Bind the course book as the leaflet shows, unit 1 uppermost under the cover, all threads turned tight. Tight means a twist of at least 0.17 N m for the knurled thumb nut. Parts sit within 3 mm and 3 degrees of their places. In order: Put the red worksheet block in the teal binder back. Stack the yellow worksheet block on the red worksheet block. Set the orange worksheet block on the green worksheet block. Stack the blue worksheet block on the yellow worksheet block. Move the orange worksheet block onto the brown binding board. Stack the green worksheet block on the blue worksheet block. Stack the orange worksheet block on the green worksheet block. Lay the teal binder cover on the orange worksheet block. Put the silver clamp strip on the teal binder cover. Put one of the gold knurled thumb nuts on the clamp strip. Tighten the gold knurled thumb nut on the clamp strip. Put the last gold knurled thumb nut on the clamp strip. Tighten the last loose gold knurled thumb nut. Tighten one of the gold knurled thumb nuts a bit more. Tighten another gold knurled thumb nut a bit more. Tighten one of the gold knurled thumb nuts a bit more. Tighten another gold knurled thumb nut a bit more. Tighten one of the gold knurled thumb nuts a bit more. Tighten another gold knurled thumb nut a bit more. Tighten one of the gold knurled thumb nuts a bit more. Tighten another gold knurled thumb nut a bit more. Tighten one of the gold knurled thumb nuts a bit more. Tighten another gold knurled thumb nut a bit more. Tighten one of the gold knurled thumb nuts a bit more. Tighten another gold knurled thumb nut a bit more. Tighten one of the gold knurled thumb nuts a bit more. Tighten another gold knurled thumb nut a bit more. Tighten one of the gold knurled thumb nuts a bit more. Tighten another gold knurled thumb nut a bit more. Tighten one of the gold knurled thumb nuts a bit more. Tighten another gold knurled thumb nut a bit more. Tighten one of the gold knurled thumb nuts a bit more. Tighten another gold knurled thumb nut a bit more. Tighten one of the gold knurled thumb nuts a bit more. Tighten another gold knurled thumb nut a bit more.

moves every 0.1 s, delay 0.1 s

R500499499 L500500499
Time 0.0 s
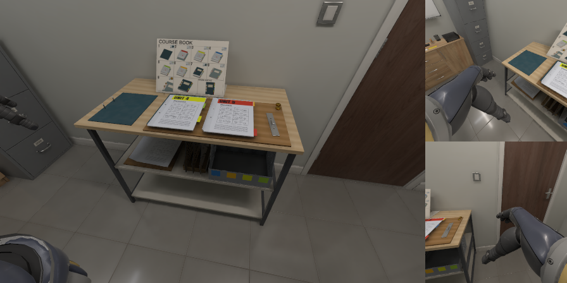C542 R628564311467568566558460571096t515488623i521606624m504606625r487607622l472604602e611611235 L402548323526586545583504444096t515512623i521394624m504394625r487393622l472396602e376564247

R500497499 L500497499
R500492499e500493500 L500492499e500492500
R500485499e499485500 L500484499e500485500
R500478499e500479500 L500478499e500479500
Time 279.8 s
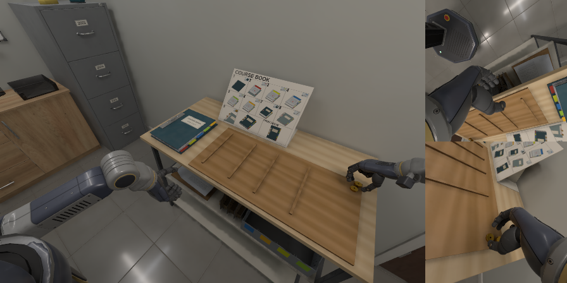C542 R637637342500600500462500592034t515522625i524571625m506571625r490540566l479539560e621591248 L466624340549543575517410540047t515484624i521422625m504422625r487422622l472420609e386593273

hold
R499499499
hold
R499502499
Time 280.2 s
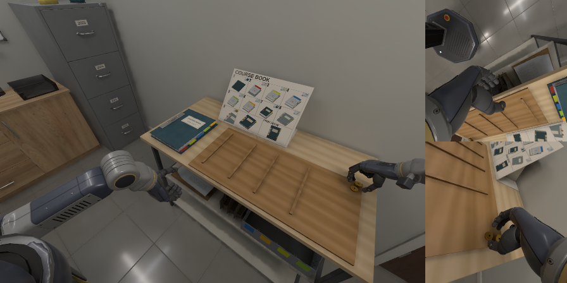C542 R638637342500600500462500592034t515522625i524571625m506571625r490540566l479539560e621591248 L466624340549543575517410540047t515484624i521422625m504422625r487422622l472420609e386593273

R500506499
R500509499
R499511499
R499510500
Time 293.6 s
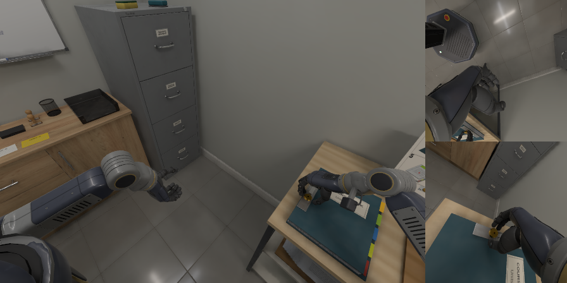C542 R586638329500600500443500582035t515522625i524573626m506572626r490542558l478540552e616605236 L467625340549543575517410540047t515484624i521422625m504422625r487422622l472420609e386593273

Rl500500502
Rr500499505l500501503
Rr500500502
Rr500500502l500500502
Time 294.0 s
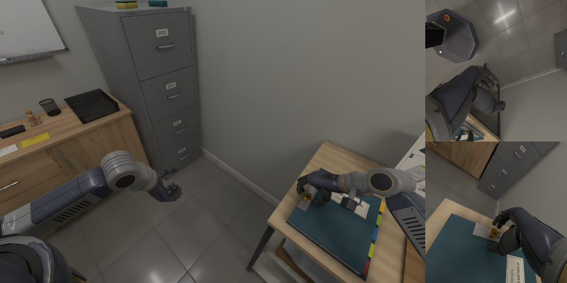C542 R586638329500600500443500582044t515517625i524577626m506577626r490540565l478540557e616605236 L467625340549543575517410540047t515484624i521422625m504422625r487422622l472420609e386593273

R499498499l500500501
R499495499500499500500
R500489499500498499500l501500501
R500487500500490496500
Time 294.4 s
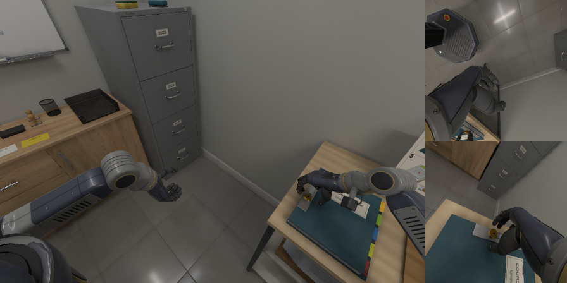C542 R586635329501600500442501581045t515517625i524577626m506577626r490540566l478540559e617603237 L467625340549543575517410540047t515484624i521422625m504422625r487422622l472420609e386593273

R500490501500478493500
R500493502500469490500l500499501e508478524
R500495502500463488500e507475528
R501496502499461487500e504476530
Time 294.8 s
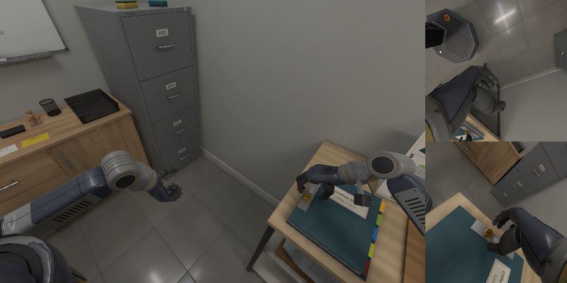C542 R586632330515599503414511550045t515517625i524577626m506577626r490540566l478539560e620595246 L467625340549543575517410540047t515484624i521422625m504422625r487422622l472420609e386593273

R501496501499460486500e501477530
R500496501500460486500e498479529
R501497501500460487500e497481525
R502497501499460487500
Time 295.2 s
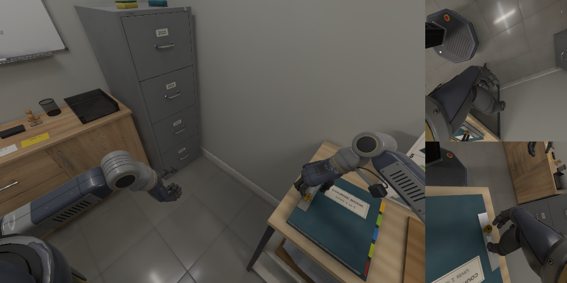C542 R587631332528595514404529500045t515517625i524577626m506577626r490540566l478539560e620588255 L467625340549543575517410540047t515484624i521422625m504422625r487422622l472420609e386593272

R502497501499460486500
R502497501500461487500e496481518
R502498500500463488500
R501499499499471490500
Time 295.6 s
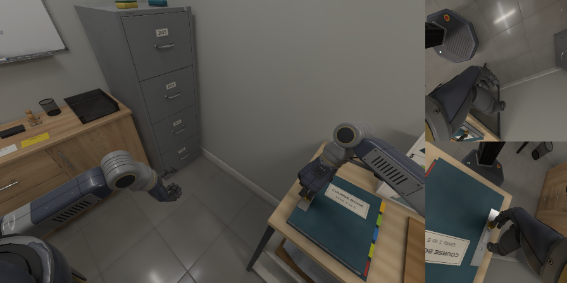C542 R589630333533589532428546448045t515517625i524577626m506577626r490540566l478539560e619580264 L467625340549543575517410540047t515484624i521422625m504422625r487422622l472420609e386593272

R501501500500483494500
R501501500500492497500
hold
hold
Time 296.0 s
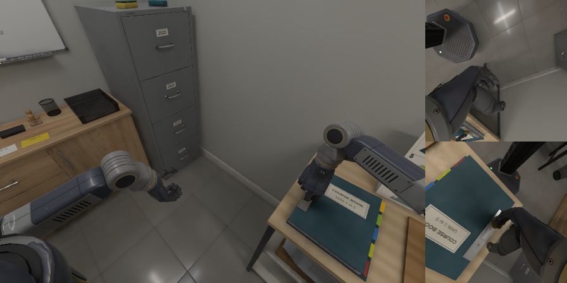C542 R589630334532586539447550432045t515517625i524577626m506577626r490540566l478539560e618577267 L467625340549543575517410540047t515484624i521422625m504422625r487422622l472420609e386593272

R500506499
R500510498500504501500
R501508496500525501500
R504505495500547500500m500501500e501507496
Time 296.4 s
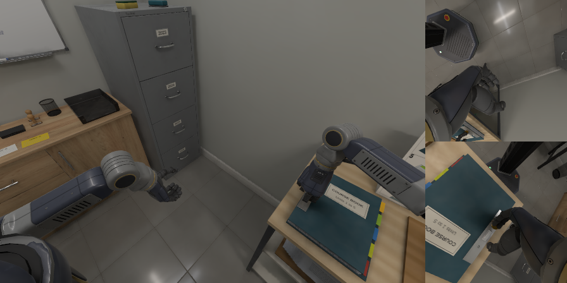C542 R589632333534587537442550436042t515517625i524574625m506575625r490540566l478539560e618578267 L467625340549543575517410540047t515484624i521422625m504422625r487422622l472420609e386593273

R504504494500557500500e502506494
R504503494500560499500i500505501m500503501e502508492
R503503493500560499500i500506501e503509490
R501504492501560499500i500507501e503509489
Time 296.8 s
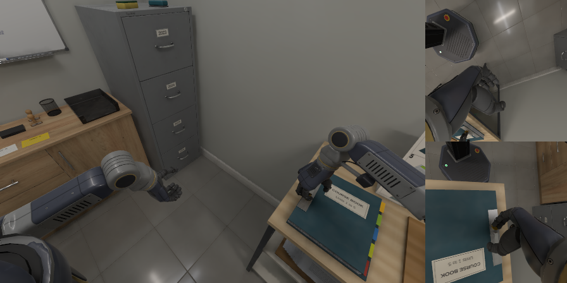C542 R590632329550587499413550501042t515517625i523573625m506575625r490540566l478539560e618581265 L467625340550543575517410540047t515484624i521422625m504422625r487422622l472420609e386593273

R500504492500560499500m500503501e503509489
R499504492500560500500i501508501e502509490
R497504493500560500500e501510491
R496504494499560499500i501509501m500503502e500509493
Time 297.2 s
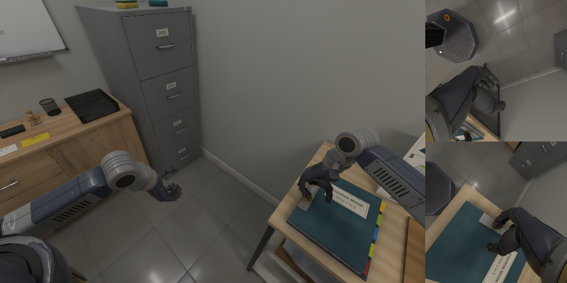C542 R588632325526587459454549574043t515517625i523574625m506577625r490540566l478539560e620585259 L467625340550543575517410540047t515484624i521422625m504422625r487422622l472420609e386593273

R495504495499560499500e499509495
R494505496499560500500e498509497
R494505498498559500500i502509500m500502501e497510499
R495505499498559500500e494512503
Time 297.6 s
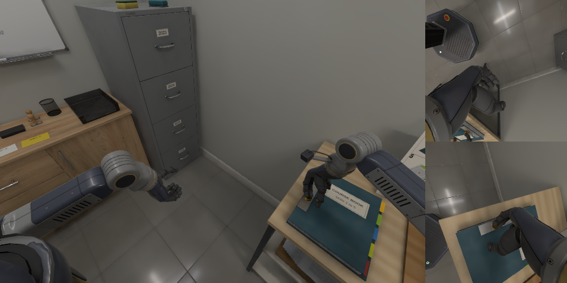C542 R584632325484587454528549583044t515517625i523575625m506577625r490540566l478539560e620588257 L467624340550543575517410540047t515484624i521422625m504422625r487422622l472420609e386593273

R495505501498560500500e493513504
R495505502498560501500m500501501e491513507
R497505503498560501500e489514508
R498505504498560501500i500509500e489512510
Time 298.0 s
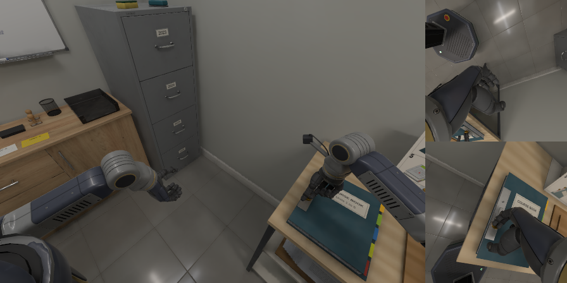C542 R581632328453587484581549531044t515517625i524576625m507576625r490540566l478539560e616594260 L467625340550543575517410540047t515484624i521422625m504422625r487422622l472420609e386593273

R499505504499560501500i500509501e498493510
R500505504499559501500e507473510
R502505504499560501500e504478510
R503504503499556502500i500510501m499503501e496497510
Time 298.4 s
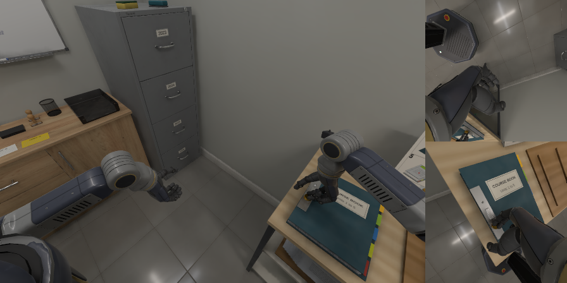C542 R581632333458587527575550457043t515517625i524575625m507575625r490540566l478539560e617587264 L467625340550543575517410540047t515484624i521422625m504422625r487422622l472420609e386593273

R501499501499535502500
R500494499499509501500i500511501
R498494496499478501500m500501500e504492498
R497497494500454501500i500504500m501499499e511478493
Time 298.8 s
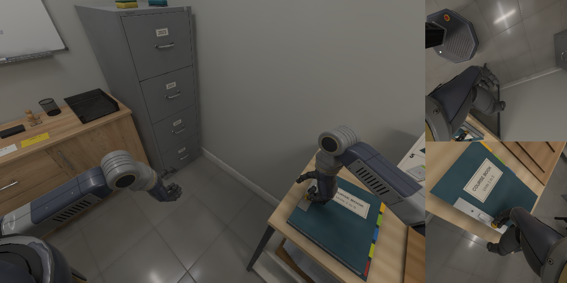C542 R582630333465587535562550440049t515517625i524584626m506578626r490540566l478539560e616587265 L467624340549543575517410540047t515484624i521422625m504422625r487422622l472420609e386593272

R498499493500444500500i500494499m501498499e513475490
R498499492500442500500i500492499e509483491
R499499492500441500500i500493500m500499500e507490491
R501499492500441500500e506492491
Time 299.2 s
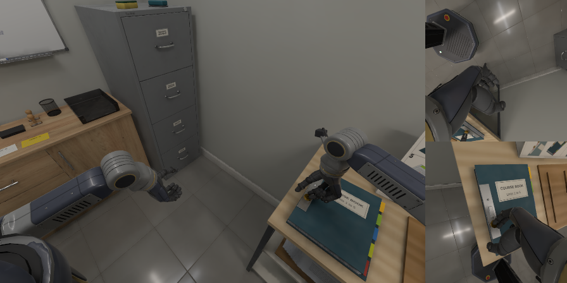C542 R580630329450587497586550506046t515517625i524579625m507577625r490540566l478539560e620579262 L467624340549543575517410540047t515484624i521422625m504422625r487422622l472420609e386593273

R503500493500441500500e505493492
R504499494500441500500e503498494
R506499494500441500500
R506500495500441500500
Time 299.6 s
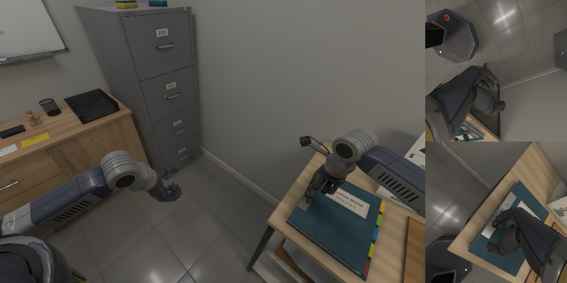C542 R583630325476586456542550576045t515517625i524577626m507576625r490540566l478539560e622576258 L467624340549543575517410540047t515484624i521422625m504422625r487422622l472420609e386593273

R507500497500441500500
R507499499500441500500e500496502
R506499501501441500500e499494505
R506499502501441500500e497497508
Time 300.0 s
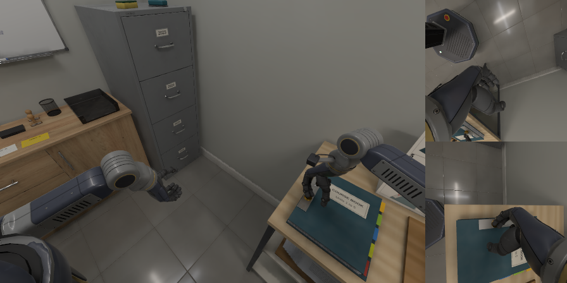C542 R587630324514586452477550583045t515517625i524577626m507576625r490540566l478539560e622576258 L466624340549543575517410540047t515484624i521422625m504422625r487422622l472420609e386593273

R506500502500441500500e496500509
R505500504500441500500e496499509
R503499505500441500500e495497511
R502499506500442500500e495496511
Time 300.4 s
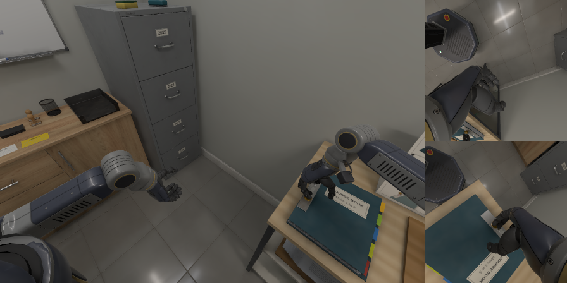C542 R590630327546587480420550534045t515517625i524577626m507576625r490540566l478539560e621575261 L467624340549543575517410540047t515484624i521422625m504422625r487422622l472420609e386593272

R500500506500442500500e495496511
R499500506500441500500e496491510
R497499505500441500500e497489508
R497499505500445500500e497492507
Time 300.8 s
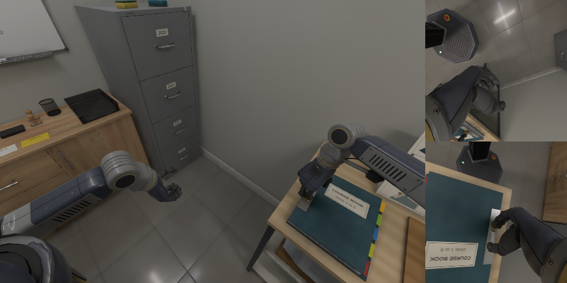C542 R590630332542587528428550452045t515517625i524577626m507576625r490540566l478539560e619571266 L467625340549543575517410540047t515484624i521422625m504422625r487422622l472420609e386593272

R498500502500466500500
R499500500500488500500
hold
hold
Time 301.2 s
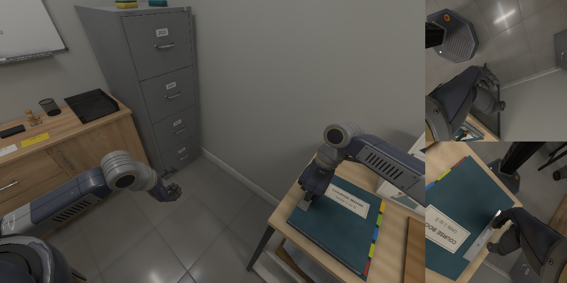C542 R589630333531587539446550432045t515517625i524577626m507576625r490540566l478539560e619570267 L467624340549543575517410540047t515484624i521422625m504422625r487422622l472420609e386593272

R500505500
R500510499500504501500
R501508497500525501500
R504504496500547500500i500502500e502505495
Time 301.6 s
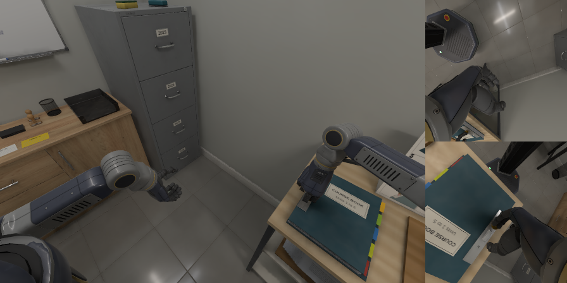C542 R589632333533587537441549436042t515517625i524574625m507575625r490540566l478539560e619571267 L467624340549543575517410540047t515484624i521422625m504422625r487422622l472420609e386593273

R504504495500557500500i500504500e503503494
R504503493500560499500i500505500m500502501e504503492
R502503492500560499500i500506501e505505489
R501503492500560499500i501506501e505504489
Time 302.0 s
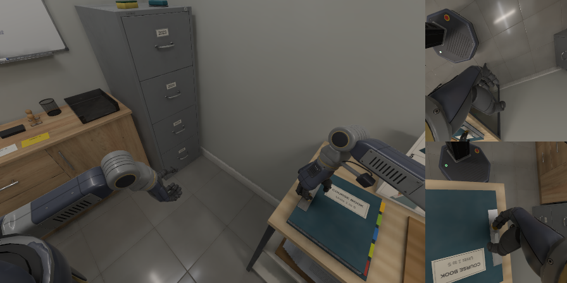C542 R590632329549587494414550510042t515517625i523573625m506575625r490540566l478539560e620573264 L467625340550543575517410540047t515484624i521422625m504422625r487422622l472420609e386593273

R500503492500560499500i501507501m500503502e505503489
R498503492500560499500i501508501e505504488
R497504493500560499500m500503501e503504492
R496504494499560500500i501508501m500503501e503503492
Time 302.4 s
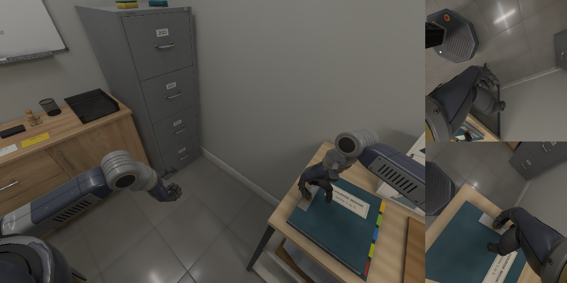C542 R588632325526587458454549574043t515517625i523574625m506576625r490540566l478539560e622574259 L467625340550543575517410540047t515484624i521422625m504422625r487422622l472420609e386593273

R495504495499559500500e502501495
R494504496499559500500e501504496
R494505498498560500500i501508500e499503501
R494505500498560500500i502508500
